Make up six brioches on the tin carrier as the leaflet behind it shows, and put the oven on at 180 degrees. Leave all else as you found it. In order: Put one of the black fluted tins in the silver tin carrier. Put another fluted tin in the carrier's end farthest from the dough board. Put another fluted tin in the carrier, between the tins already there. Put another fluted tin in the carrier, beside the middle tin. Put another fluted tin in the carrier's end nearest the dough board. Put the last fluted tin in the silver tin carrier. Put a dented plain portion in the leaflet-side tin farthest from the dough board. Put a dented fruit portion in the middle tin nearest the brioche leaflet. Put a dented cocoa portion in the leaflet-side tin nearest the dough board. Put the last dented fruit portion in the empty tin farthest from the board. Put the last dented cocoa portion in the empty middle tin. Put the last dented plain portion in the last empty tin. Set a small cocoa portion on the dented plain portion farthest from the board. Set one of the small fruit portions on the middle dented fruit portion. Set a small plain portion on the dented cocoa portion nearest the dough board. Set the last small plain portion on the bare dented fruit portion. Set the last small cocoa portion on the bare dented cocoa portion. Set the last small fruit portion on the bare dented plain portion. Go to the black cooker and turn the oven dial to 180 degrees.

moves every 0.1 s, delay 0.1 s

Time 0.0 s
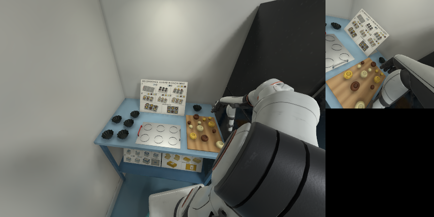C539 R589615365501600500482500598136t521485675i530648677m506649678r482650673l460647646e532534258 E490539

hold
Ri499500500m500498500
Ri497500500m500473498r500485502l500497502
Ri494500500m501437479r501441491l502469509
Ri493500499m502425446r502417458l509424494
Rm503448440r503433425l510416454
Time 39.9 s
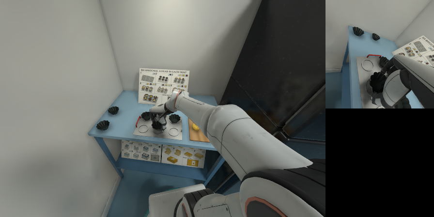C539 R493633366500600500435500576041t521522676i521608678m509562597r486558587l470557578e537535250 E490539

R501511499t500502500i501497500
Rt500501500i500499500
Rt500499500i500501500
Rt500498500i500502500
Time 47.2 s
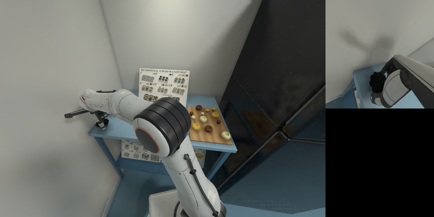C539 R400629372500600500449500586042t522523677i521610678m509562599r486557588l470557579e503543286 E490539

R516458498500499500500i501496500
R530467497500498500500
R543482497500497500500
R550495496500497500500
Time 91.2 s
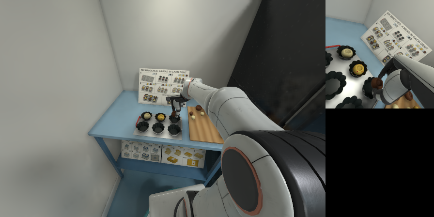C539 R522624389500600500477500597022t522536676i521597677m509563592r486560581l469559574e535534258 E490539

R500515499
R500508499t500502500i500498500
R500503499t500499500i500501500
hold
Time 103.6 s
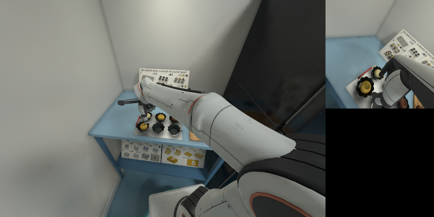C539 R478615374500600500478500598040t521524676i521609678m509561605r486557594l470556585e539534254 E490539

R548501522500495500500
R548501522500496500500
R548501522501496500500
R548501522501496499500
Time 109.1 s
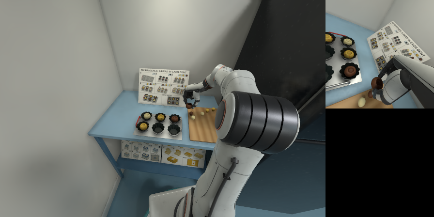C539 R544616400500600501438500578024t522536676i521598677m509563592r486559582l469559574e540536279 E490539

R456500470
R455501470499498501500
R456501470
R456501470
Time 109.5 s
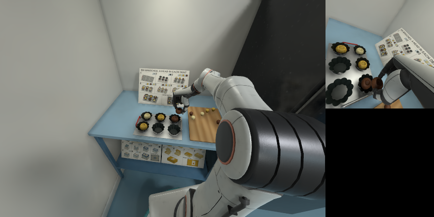C539 R524617387500600501436500577023t522536676i521598677m509563592r486560581l469559574e535534264 E490539

R456500470500499500500
R456500471
R457501471
R463501475499499501500
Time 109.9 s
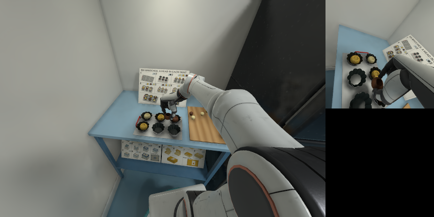C539 R505618374501600501436500577023t522536676i521598677m509563592r486560581l469559574e536534250 E490539

R469500478
R477500485
R485500490500499501500
R494499495
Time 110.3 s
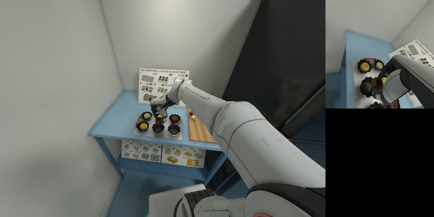C539 R494618366501600501435500576023t522536676i521598677m509563592r486560581l469559574e538535245 E490539

R499499499
hold
R501499500500500501500
hold
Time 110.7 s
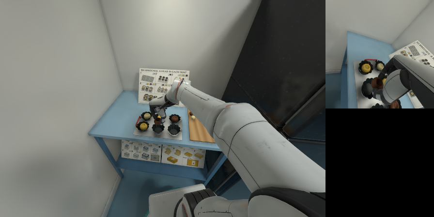C539 R494618366500600501435500576023t522536676i521598677m509563592r486560581l469559574e538535245 E490539

hold
R500500500
hold
R500504500
R501512499499500500500
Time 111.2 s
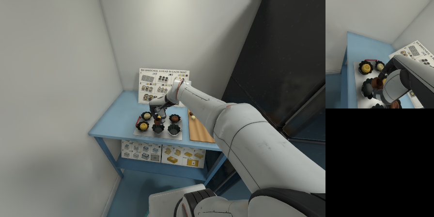C539 R494619366500600501435499576023t522536676i521598677m509563592r486560581l469559574e538535245 E490539

R501519499
R501522499
R500519500
R500515499
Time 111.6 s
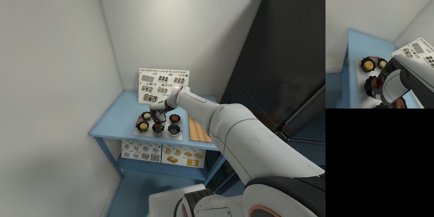C539 R494627366500600499435500576023t522536676i521598677m509563592r486560581l469559574e538535247 E490539

R501509499t500502500i501498500
R501503499t500499500i500501500
hold
Rt500498500i500502500
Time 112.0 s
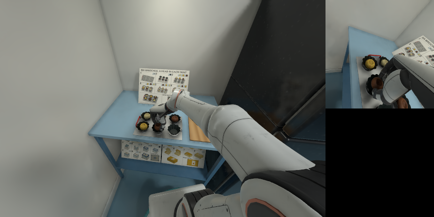C539 R494630366500600500435500576024t521535676i521599677m509563592r486560581l469559574e538535248 E490539

Rt500496500i500503500m500500501r500499501l500500501
Rt500493500i500506500m500499507r500497504l500499502
Rt500494500m500498510r500497505l501496505
Rm500500508r500496505l501497505
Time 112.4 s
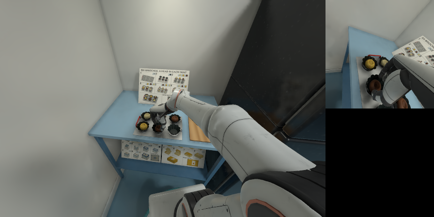C539 R494630366500600500435500576032t521529676i521604677m509562599r486557585l469557577e538535248 E490539

Rm500500506r500500507l500499503
Rt500499500l501500502
Rr500501505l501500502
Rm500500501l501500502
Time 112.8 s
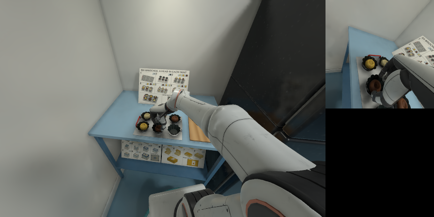C539 R494630366500600500435500576034t521528676i521605677m509562604r486557592l470555581e538535248 E490539

Rl500500503
hold
Rl500500502
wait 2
R501500501
hold
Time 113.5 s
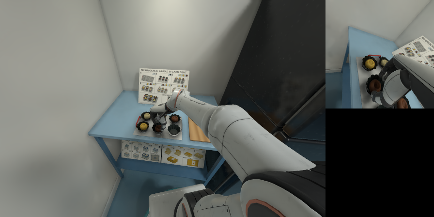C539 R494630366500600500435500576034t521528676i521605677m509562605r486557594l469555584e538535248 E490539

hold
hold
R501490500t500499500i500501500
R502480500t500496500i500504500
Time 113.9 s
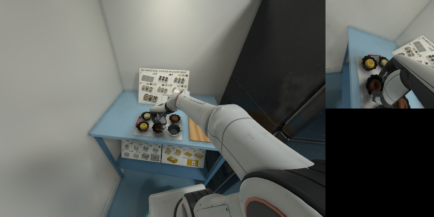C539 R494628366500600500435500576035t521527676i521605677m509562605r486557594l469555584e538535248 E490539

R508469500500501499500
R517464502500503499500
R533475505500507500500
R547490507500511500500
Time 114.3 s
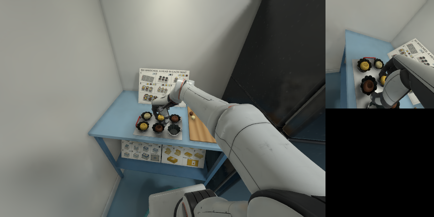C539 R499616367500600501438500578040t521524676i521609677m509562605r486557594l469555584e538535244 E490539

R552498508499512500500
R553501508499512499500
R554502508499512499500
R554502507500512499500
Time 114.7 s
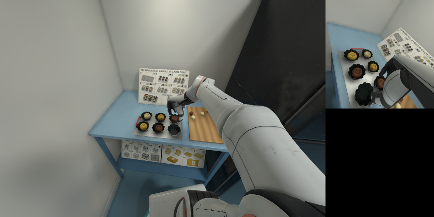C539 R525616371499600500455500589040t521524676i521609677m509562605r486557594l469555584e533536243 E490539

R554502505500512498500
R553502501500512498500
R554502496500512498500
R554502491499513498500
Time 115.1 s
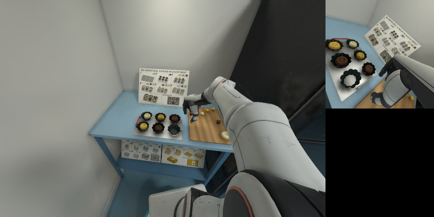C539 R548616372499600501471499596040t521524676i521609677m509562605r486557594l469555584e529535246 E490539

R551503486499512499500
R550502482500512499500
R550502480500512498500
R549502479499512498500
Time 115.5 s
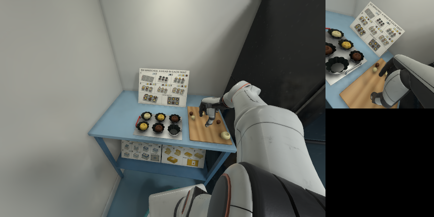C539 R570617365499600501489499599040t521524676i521609677m509562605r486557594l469555584e525536247 E490539

R549502479499512498500
R548502480499511498500
R542502482499510499500
R535502485499508499500
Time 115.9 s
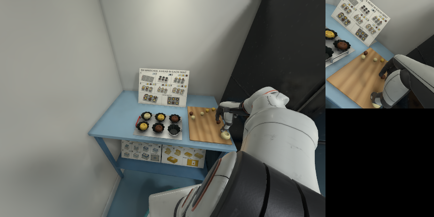C539 R590618356499600501506499600040t521524676i521609677m509562605r486557594l469555584e523535250 E490539

R526501488499506499500
R517501492499504499500
R508501496499502498500
hold
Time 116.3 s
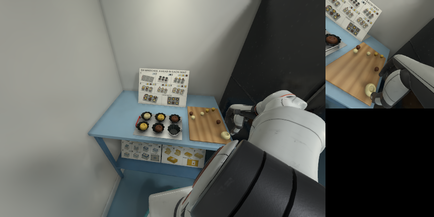C539 R599618353500600501513500599040t521524676i521609677m509562605r486557594l469555584e524535252 E490539

hold
hold
hold
R500509498
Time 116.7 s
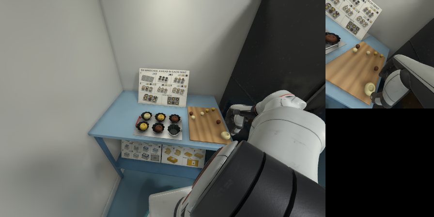C539 R599618353501600500513500599040t521524676i521609677m509562605r486557594l469555584e524535252 E490539

R499519497
R499526497500501501500
R500527497
R500523498500500500500
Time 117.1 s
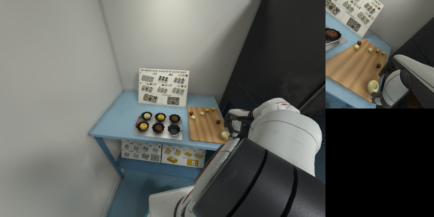C539 R598629351499600500513500599040t521524676i521609677m509562605r486557594l469555584e525535254 E490539

R499516500t500504500i500498500
R499508500t500509500i500493500
Rt500513500i500489500
Rt500511500i500490500
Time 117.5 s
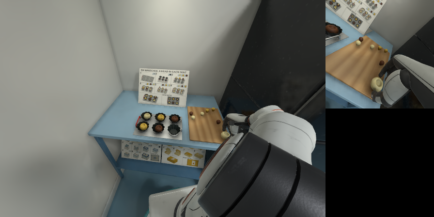C539 R598633351500600500513500599028t521532676i521602677m509562605r486557594l469555584e526534255 E490539

Rt500508500i500490500
Rt500500499i500499500r500500499
Rt501503499i501496499m500500496r500500496l501501497
Rt501504499l501501496
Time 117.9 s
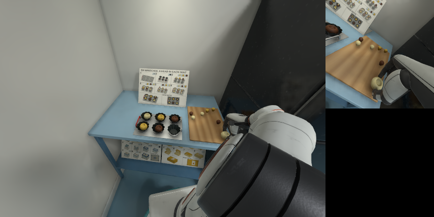C539 R598633351500600500513500599026t521534676i521600678m509562605r486557593l469555584e526534254 E490539

Rt501507499i501494499m500500495r500500496
Rm500500495r500500496l501501496
R499500500r500500496
Rm500500496r500501496l500501497
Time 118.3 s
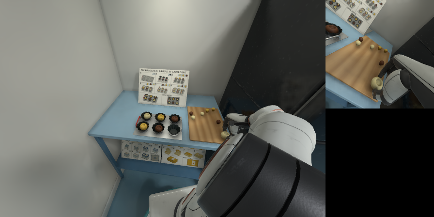C539 R598633351500600500513500599024t521535676i522599678m509562597r486557587l470557578e526534254 E490539

Rm500500496r500501496l500501497
hold
Ri500495499m500501497r499501498l500501498
R500494500
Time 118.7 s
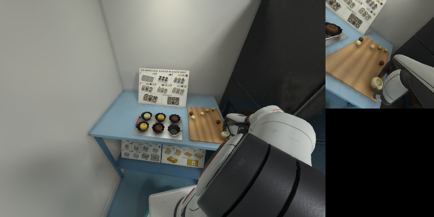C539 R598633351500600500513500599023t522536676i522599678m509562593r486558583l470558575e526534254 E490539

R500485500r499502498
R498473501
R495462502
R486462505500496500500
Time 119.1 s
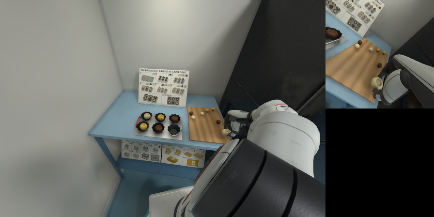C539 R597622352500600500513500599023t522536676i521599678m509563592r485559582l469559574e523535251 E490539

R472475510500489500500
R461489515499484501500
R453497517499482501500
R451502517500482501500
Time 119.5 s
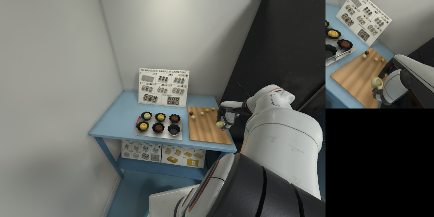C539 R581615357501600499492501600023t522536676i521598678m509563592r485559582l469559574e523536248 E490539

R450502516501483501500
R448502513501482501500
R447502510501482502500
R448502507500482502500
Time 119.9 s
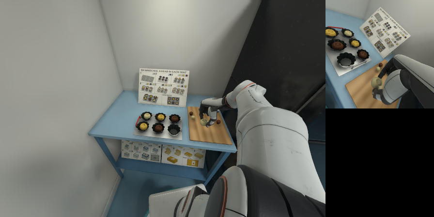C539 R559616363502600500466501594023t522537676i521598678m509563592r485559582l469559574e526536245 E490539

R447502504500482502500
R447502501501482502500
R447502499501482502500
R451502499500484502500
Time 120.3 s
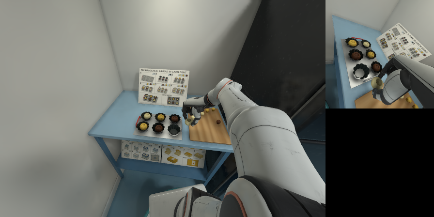C539 R539617364502600500444501583023t522537676i521598678m509563592r485559582l469559574e528536244 E490539

R459502499500486502500
R468502499500489502500
R477501499500492502500
R487500499
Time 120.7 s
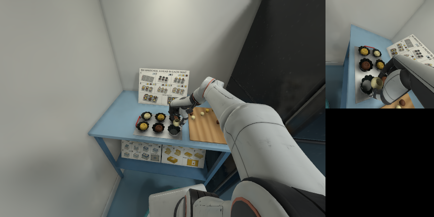C539 R522618363502600499429502571023t522537676i521598678m509563592r485559582l469559574e532535244 E490539

hold
hold
R500500500
R500500500500499501500
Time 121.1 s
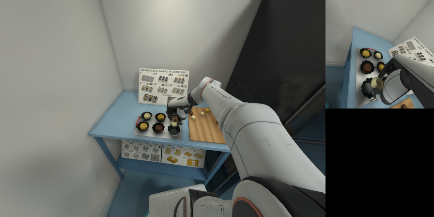C539 R520618363501600500428501569023t522537676i521598678m509563592r485559582l469559574e532535245 E490539

hold
hold
hold
R501507499501501500500
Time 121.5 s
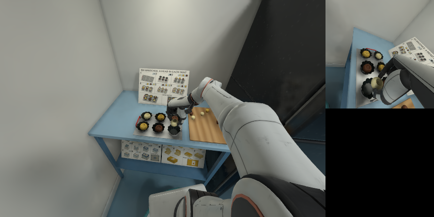C539 R520618363500600499427500568023t522537676i521598678m509563592r485559582l469559574e532535245 E490539

R501516498
R501521498
R501521499
R501518499
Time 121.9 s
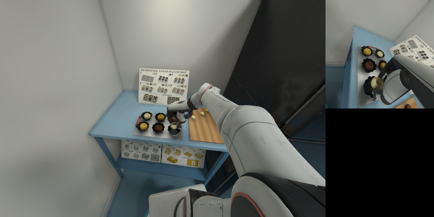C539 R520627363500600500428500569023t522537676i521598678m509563592r485559582l469559574e532535246 E490539

R500512500t500503500
R500505500t500501500i500499500
Rt500499500i500501500
Rt500499500i500502500
